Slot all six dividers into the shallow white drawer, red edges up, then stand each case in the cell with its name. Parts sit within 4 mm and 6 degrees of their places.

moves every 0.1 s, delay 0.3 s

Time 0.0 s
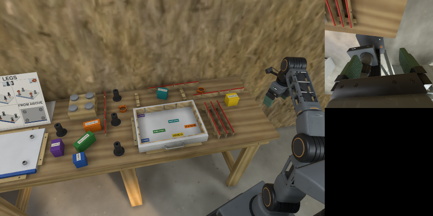C546 R634676428500600500587500548094e628652347

hold
R500499500
R500495500e500495500
R500489500e500489500
R500484500e500483500
R500480500e500480500
R500476500e500479501
R500473500e500479502
R500477500e500479501
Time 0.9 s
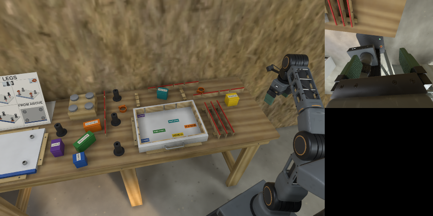C546 R634671428500600500587500548094e628646347

R500480500e500479500
R500480500e500480500
R500480500e500480500
R500480500e500480500
R500480500e500480500
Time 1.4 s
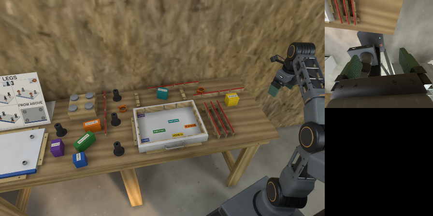C546 R634658428500600500587500548094e629634348

R500479500e500480500
R500480500e500479500
R500480500e500479500
R500479500e500479500
R500479500e500479500
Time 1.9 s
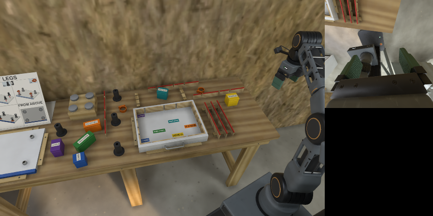C546 R634647428500600500587500548094e629623348

R500480501e500479500
R500480500e500479500
R500480500e500479500
R500479500e500479500
R500479500e500479500
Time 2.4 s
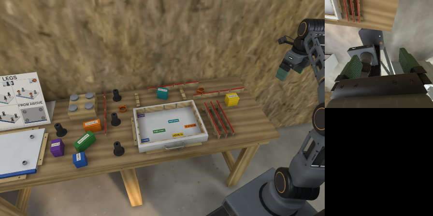C546 R634636428500600500587500548094e629612348

R500480500e500479500
R500482500e500479499
R500486500e500480498
R500492500e500487498
R500496500
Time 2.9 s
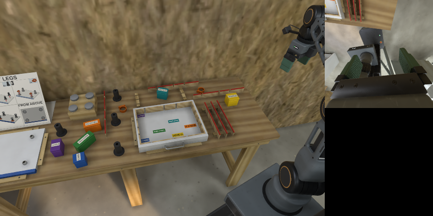C546 R634625428500600500587500548094e629601348

hold
hold
hold
B500500501
B503500506
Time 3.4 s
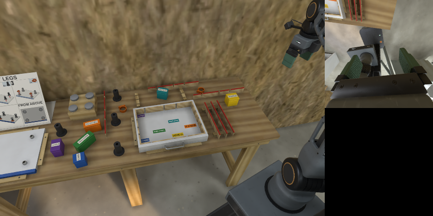C546 R634622428500600500587500548094e628597347

B507500516
B512500528
B517501539
R499500500 B522501548
B526501555
B529502562
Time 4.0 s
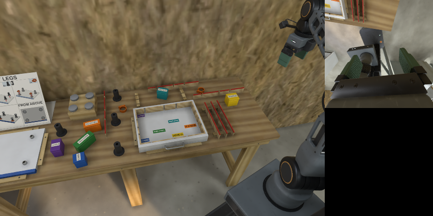C546 R626622431500600500585500553094e624597351

R499500500 B532502570
B534502574
B536503577
B537503580
B537503579
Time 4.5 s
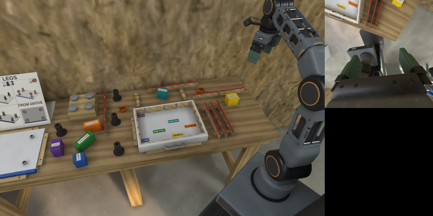C546 R593622438500600500570500571094e608597360

B536503577
B535503576
B534502572
B531502566
B528502560
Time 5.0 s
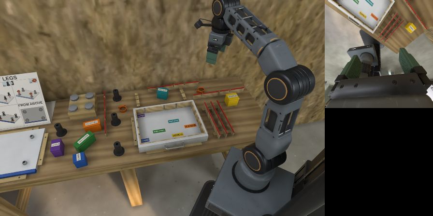C546 R548622436500600500546500589094e586597366

B524502552
B520501541
B515501532
B510501523
B505501513
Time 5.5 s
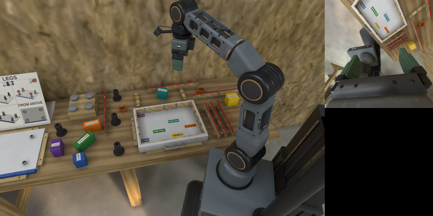C546 R515622426500600500525500597094e569597366

R502499501 B506501507
B516501511
B531501520
B544502526
R497501500 B551502529
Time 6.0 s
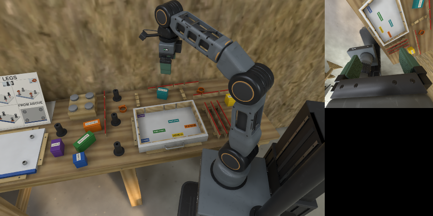C546 R507621422500600500518500598094e563597366

B552502529
B546501526
B533501519
R503499500 B517500509
hold
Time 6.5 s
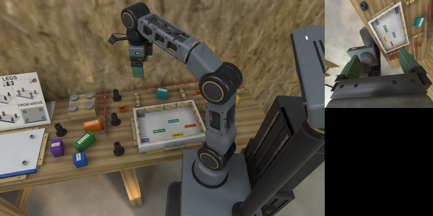C546 R474622416500600500507500600094e537598366

hold
hold
hold
hold
hold
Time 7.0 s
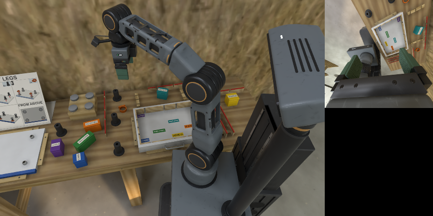C546 R467622414500600500505500600094e533597366

hold
hold
hold
R496508504500502500460
R490518508500505500460
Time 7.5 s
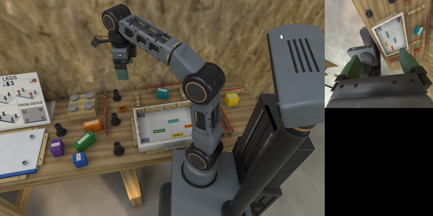C546 R467622414500600500505500600094e533597366

R483530514500509500460
R479538517500512500500
R476542519500514500500
R476543520500516500460
R476544520500518501460
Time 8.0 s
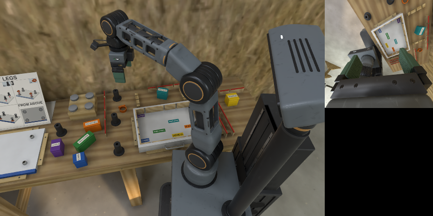C546 R462631418501600500515500599090e528599370

R475544520500518501461
R476543520501518500500
R476543520501519500500
R476542519500519501500
R477541519500519501500
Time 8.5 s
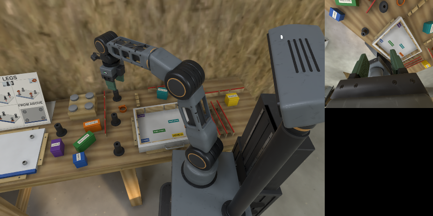C546 R449655428501600499544501590045e516604379

R477541519501519501500
R477541519501519500500
R476542519500519500500
R476543520500519501500
R475544520501518501500
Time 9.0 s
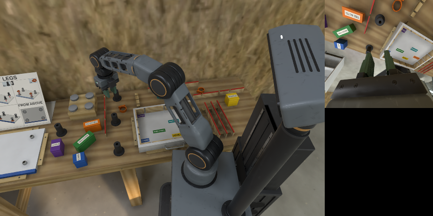C546 R436678438500600500573500568028e502615389

R476544519501517501500
R476545519500517501500
R478545518500516501500
R482542514500513500500
R487535510501510500500
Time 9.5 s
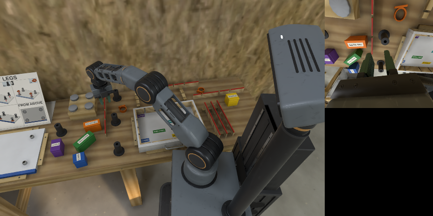C546 R424701448500600500591500540028e489635400

R492525506501506501500
R496516503500503501500
R498507501
hold
R500500500
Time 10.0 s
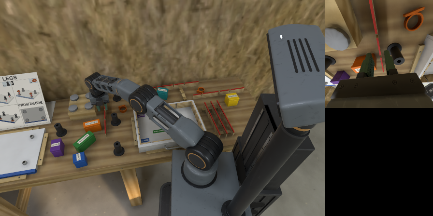C546 R417720454500600499598500522028e483652404

hold
R500501500
R500509501
R501518501501501500500
R501526502
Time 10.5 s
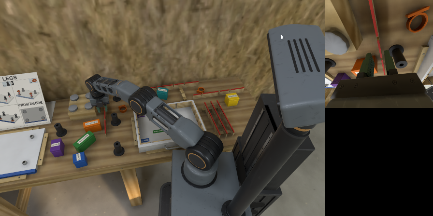C546 R417721454500600499598500522028e483652404

R501527501
R500523501
R500516500500500500472
R500508500
R500503500
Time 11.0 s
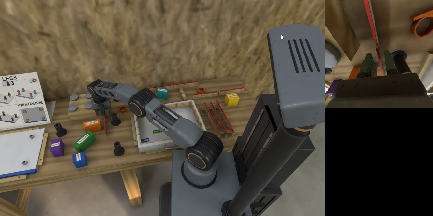C546 R417733455500600500598500521028e482658405

hold
hold
hold
hold
hold
hold
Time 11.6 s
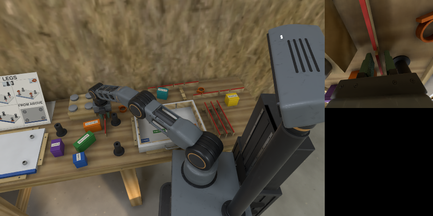C546 R417736455500600500598500521028e481659406

hold
hold
R500491500
R500480500
R500466499
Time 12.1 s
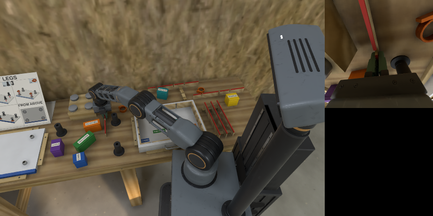C546 R417736455500600500598500521004e481659406

R503457499500499499500
R515458499500494499500
R530467499500488500500
R544479499499483500500
R552489498499480500500
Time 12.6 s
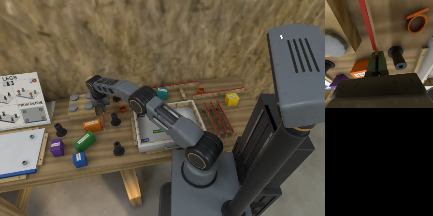C546 R419718454500600500597499524004e484647404

R555497497500477499500
R555499497500475499500
R555500498500474499500
R556500499500473499500
R556500498500472499500
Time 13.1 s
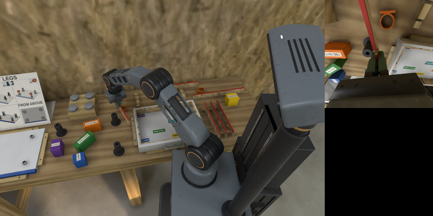C546 R446712454500600500580500559004e500624400

R555500498500471500500
R555501498500472500500
R555501498500473499500
R555500498500473499500
R555501498500474499500
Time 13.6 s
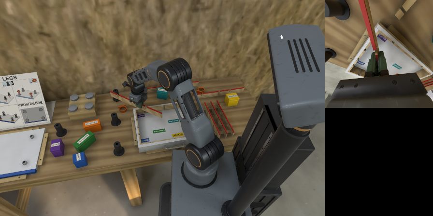C546 R476712453499600500540500592004e516612397

R555503498500476499500
R553506499500478499500
R546511499500481499500
R535515499500486500500
R520516500500491500500
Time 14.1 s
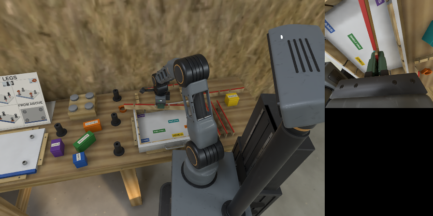C546 R505714452500600500494500600004e529606394

R509514500500496499500
R502508501
R500503501500500500500
hold
hold
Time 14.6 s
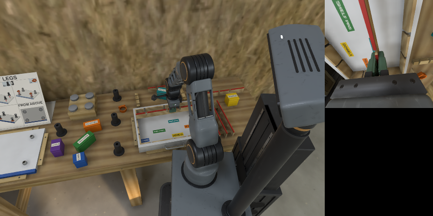C546 R516721452501600500480500598004e531607397

hold
R500500500
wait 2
R499501499500500501500
R498503498500500502500
R498504498500500503500
R499505499
R501504500
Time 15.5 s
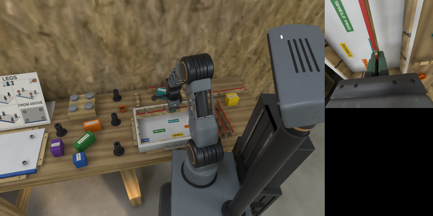C546 R515721451499600500480500598004e531607397

R502503500
R502503500
R501505500500500499500
R499508500500500498500
R498511500
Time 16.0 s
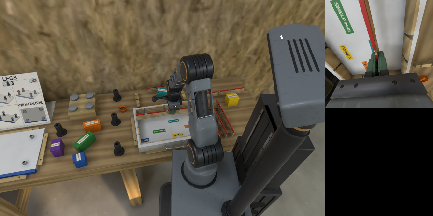C546 R516723451497600500480500598004e532608399

R499514500500500499500
R500516500
R500515500
R500512500
R500507500
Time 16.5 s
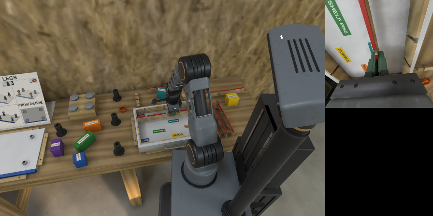C546 R515729451500600500480500598004e530611403

hold
hold
R500500500
hold
hold
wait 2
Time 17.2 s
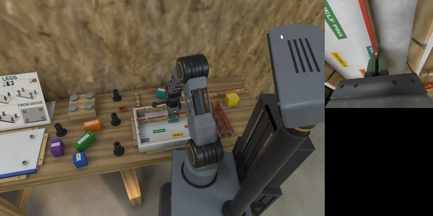C546 R515733451500600500480500598004e529613405

hold
hold
hold
R500500500500500500511
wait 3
R500498500
R500489500
R501478501
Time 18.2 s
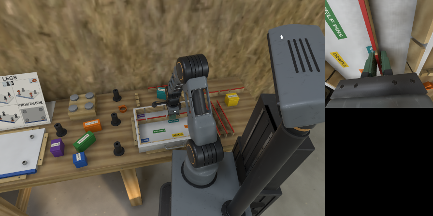C546 R515733451500600500480500598015e529613405

R505465503
R512458509500500500513
R526466519
R538480528
R544491533
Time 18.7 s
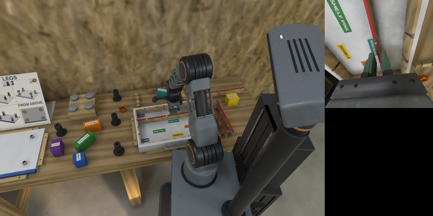C546 R518719453500600500480500598015e533607397

R545496534
R546499534
R546500534
R546501534
R545501534
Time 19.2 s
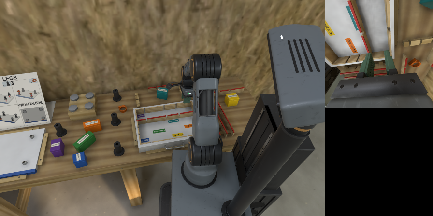C546 R540713470499600499480500598028e542610403

R545501534
R545501534
R546503534501500499500
R544506533
R538511528
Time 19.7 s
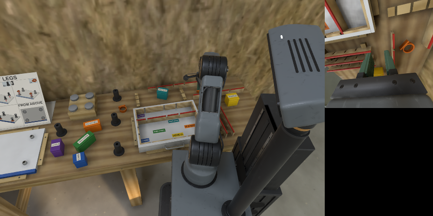C546 R564714488499600499480500598028e552621416

R529514522
R517515514500500499500
R508513506
R502508502
hold
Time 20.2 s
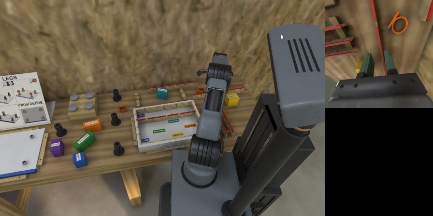C546 R582719502500600499480500598028e561637426

hold
R499502500
R500509500
R500519500
R501526501
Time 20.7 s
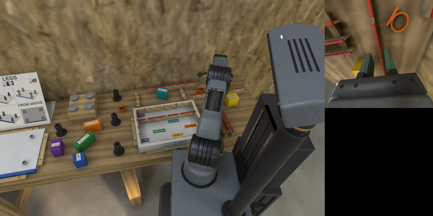C546 R582721502500600500480500598028e561639426

R500527501
R500522500
R500515500501500500472
R500509500
hold
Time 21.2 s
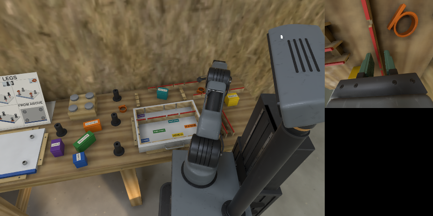C546 R582733502500600500480501598028e562645429

R500501500
hold
hold
hold
hold
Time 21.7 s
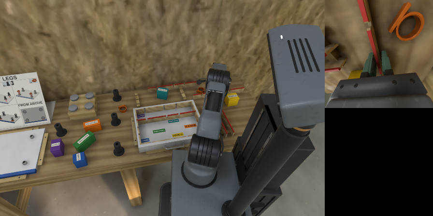C546 R583736502500600500480500598008e562646429

hold
R500491500
R500480500
R500467499
R498459498
R489458491
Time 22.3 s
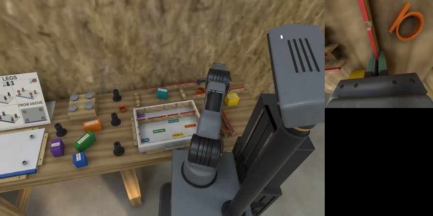C546 R583733502500600501480500598004e562644429

R479465483
R469478474
R462489469
R458496467
R458499466
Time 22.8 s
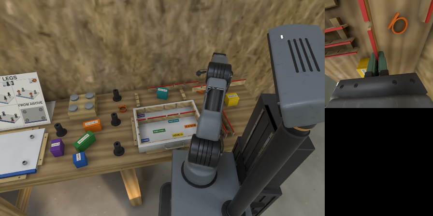C546 R577714497501600501480499598004e557627420

R458500466
R458500466
R458500466
R458501466
R458501466
